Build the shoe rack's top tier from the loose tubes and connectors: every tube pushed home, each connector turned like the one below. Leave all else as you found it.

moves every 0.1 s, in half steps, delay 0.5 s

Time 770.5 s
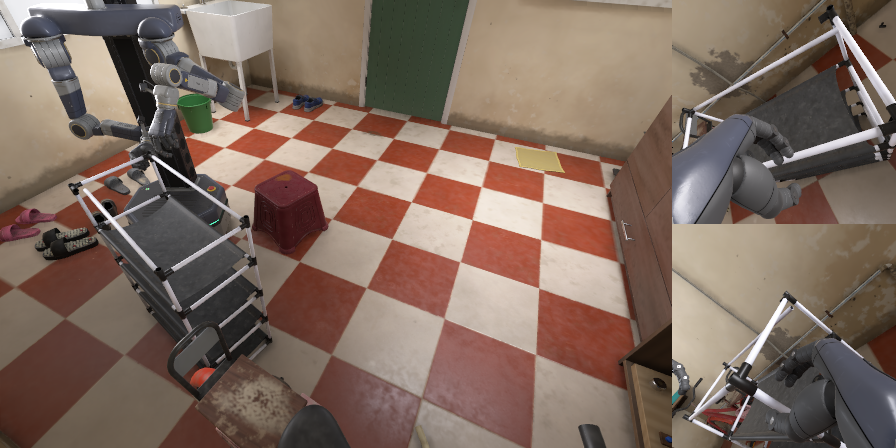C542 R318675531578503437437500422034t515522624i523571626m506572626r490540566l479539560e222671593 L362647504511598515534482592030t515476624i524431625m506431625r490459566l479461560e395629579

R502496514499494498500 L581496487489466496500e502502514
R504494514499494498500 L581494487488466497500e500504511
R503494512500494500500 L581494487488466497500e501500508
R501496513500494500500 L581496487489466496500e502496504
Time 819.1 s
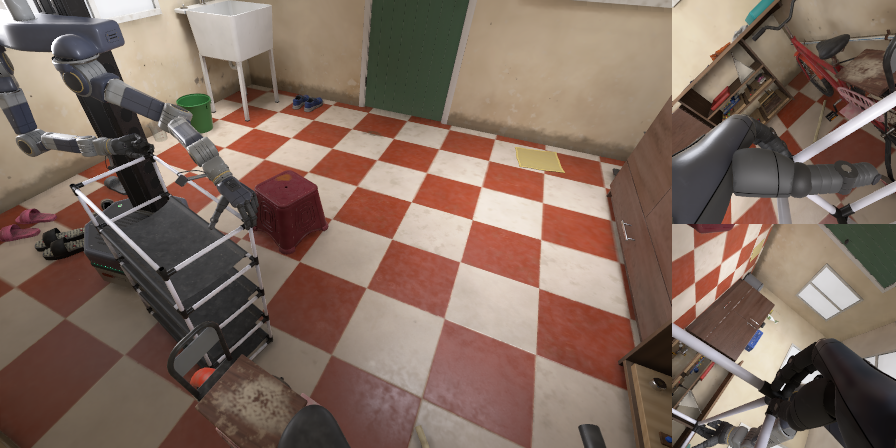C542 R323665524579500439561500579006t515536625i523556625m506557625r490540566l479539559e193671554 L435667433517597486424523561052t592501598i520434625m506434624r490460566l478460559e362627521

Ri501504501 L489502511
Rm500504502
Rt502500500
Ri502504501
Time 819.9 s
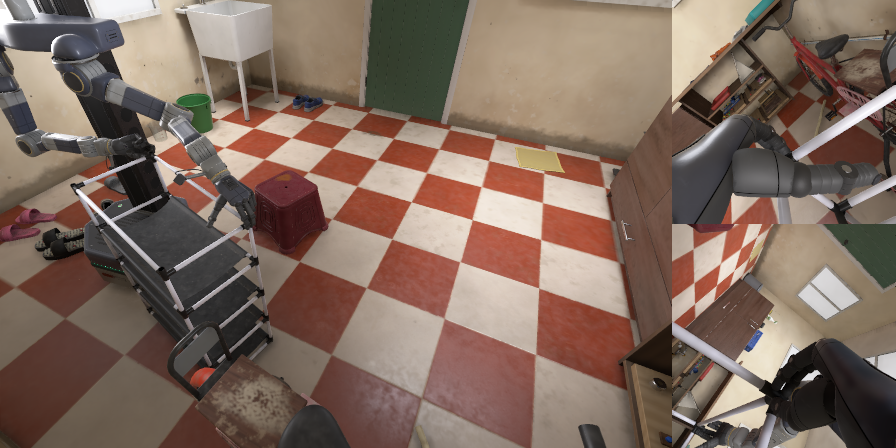C542 R324665524579500439561500579006t514537624i523558625m506557625r490540566l479539559e194671553 L434667434518597486424523561058t592501597i520428626m506428626r490460566l478460559e362628524

Rt500503499i499501500m500499500r500500499
Rt500507498i499498499m500496499r500500497l500500497
R507498482 L491502508
R509496481t501506498m500498499r500500497 L488502512
R511496480r500500497l501501498 L486502513
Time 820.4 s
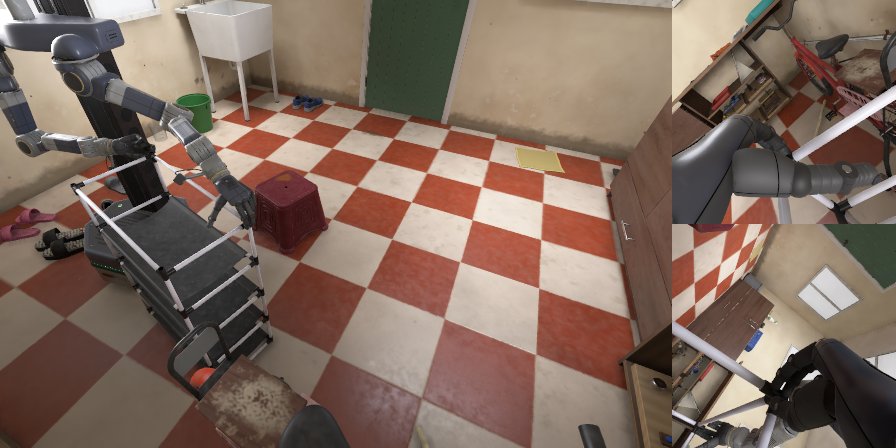C542 R324665524579500439561500579005t515537624i524557625m506558625r490540566l479539559e194671553 L434667434518597486424523561057t592501597i520429626m506429626r490460566l478460559e362628524

R510496478t500502500m500501501l501501498 L485502515
R511496476r500500497l501501498 L485504515
R512496473m500501501r500500497l500500498 L485504515
R512496473t500501500l500500498 L483504516
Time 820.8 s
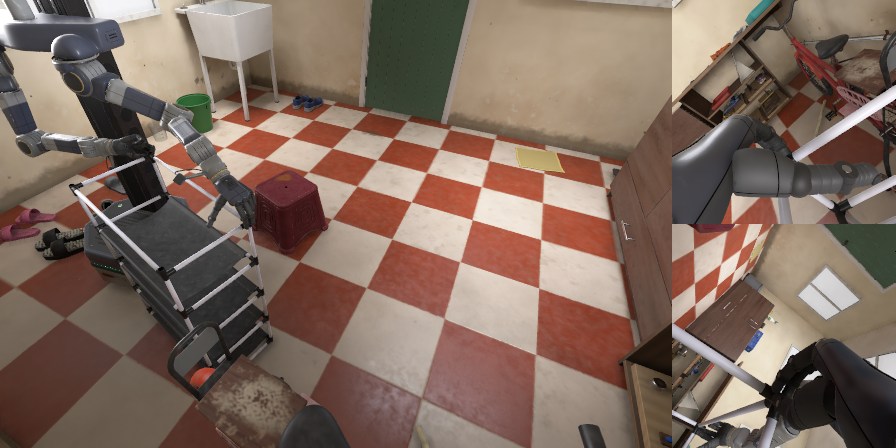C542 R325665524580500439561500580000t515542622i523553623m506553623r490540563l479539557e194671553 L433667434518597486424523561057t592501597i520429626m506429626r490460566l478460559e362628524

R513496470t500499501i501503502m500502501r500501498l500500498 L483504516
Rt500498501l500501499 L484504513
Ri501504502r499502500 L486504513
Rt500497501m500503501r499501501l500500501
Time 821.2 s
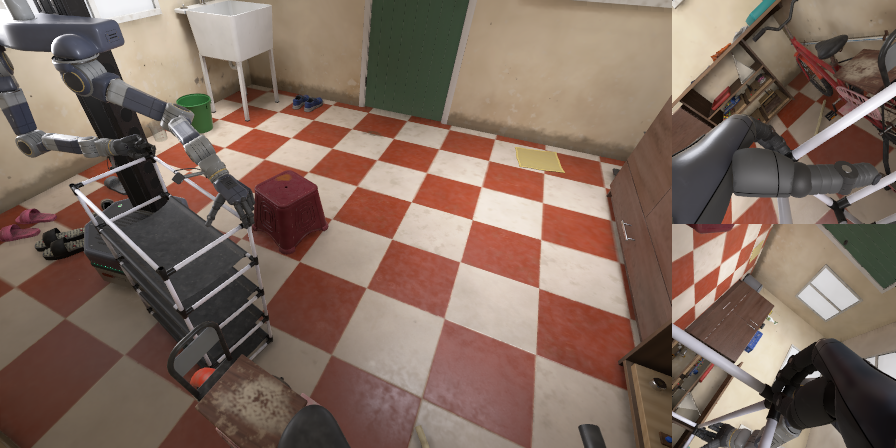C542 R325666524580500440560499580000t515543622i523553623m506553623r490540560l479540554e195670552 L432667435518597486424523561060t592501597i520426626m507425626r490460566l478460559e362629526

Rt500496501r499500502l500499502
Rr500500502
Rt500498501m500502501 L486504513
R513494468t501501500i501502502m500500501 L485504515
R514494466t501503500r500501498l500501499 L483504516
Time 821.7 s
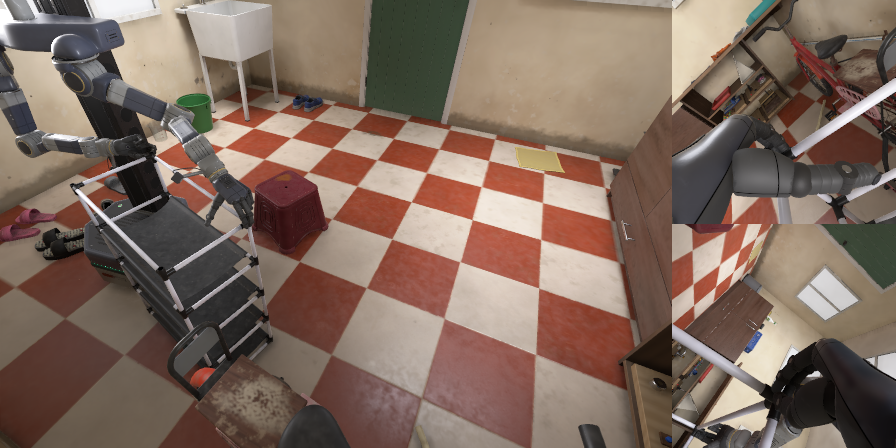C542 R326666524580500440560499580000t515543622i523553623m506553623r490542558l479541552e195670552 L431667436518597486424523561065t592501597i521421626m507421627r490460566l478460559e362630527

R516496465l501501498 L481504517
Rt501502500r500501497
Rt501500500i501503501l500501498
Rt500498501i501504502m500502501l500500499
Rt500497501r500500501l500499501
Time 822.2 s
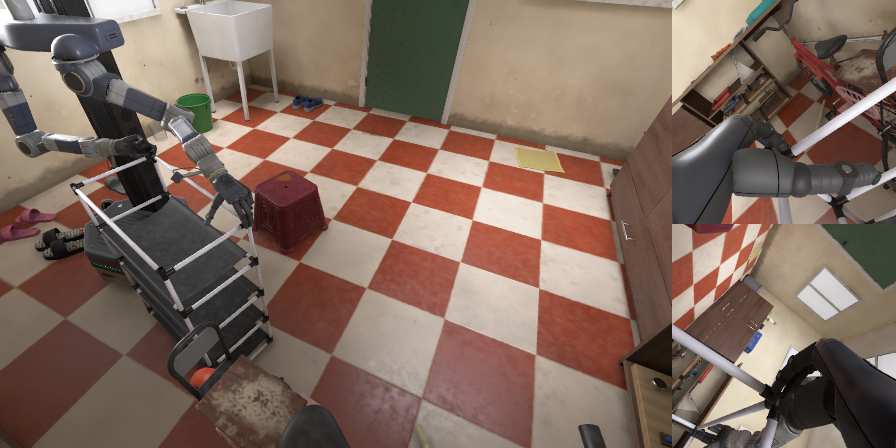C542 R326666524580500440560499580000t515543622i522553623m506554623r490542560l478540554e195670551 L431667436518597486424523561066t592501597i521420626m507420627r490460566l478460559e362630527

Rt500498501r500499502l501499502
R511494465 L489504511
R508494468 L494504507
R505494472 L499504503
R501494478 L503504501
R501494482 L504504498
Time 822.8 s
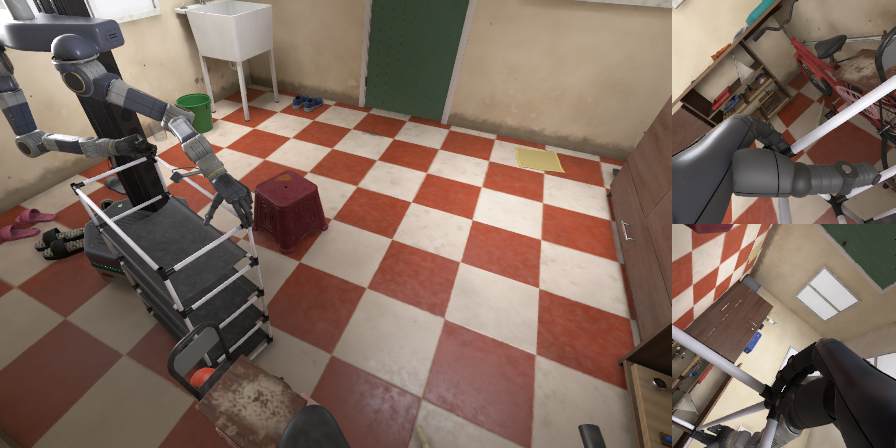C542 R326666524580500440560499580000t515543622i523552623m506554623r490543557l478541552e195670551 L431667437518597486424523561069t592501597i521417627m507417628r490460566l478460559e362630527

R498496486t500498501r500500501l500500501 L506504498
R497496488t500497501i501505502 L507502497
R497496493m500502501 L507500495
R495496498t500497501i501505502r500499502l500499501 L508498494i500510497
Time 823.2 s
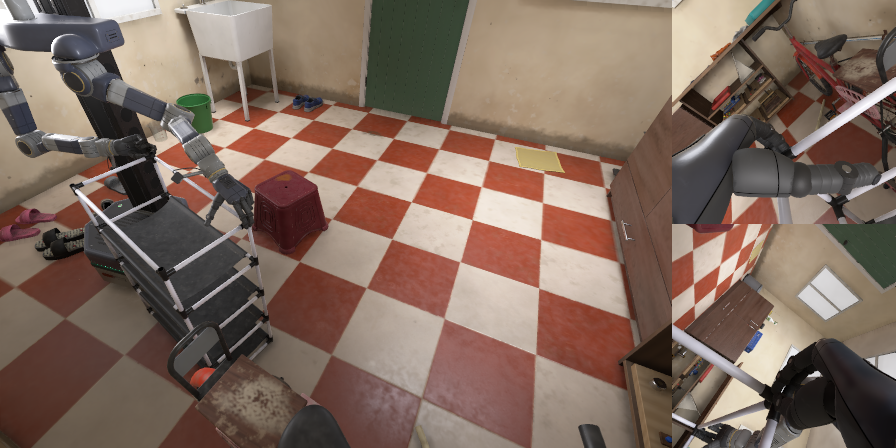C542 R326666523580500440560499580000t515542622i523552623m506554623r490542559l479541554e195670551 L432667436518597486424523561064t592501597i521422626m507422627r490460566l478460559e362629526

R492496501m500502501l500499502 L508496494
R492496506t500496501i501504502m501502501r500499505l500499504 L510484493
R491498508i500503501r500499505l501499504 L512470493
R492498508i500501501r500499503 L508474494
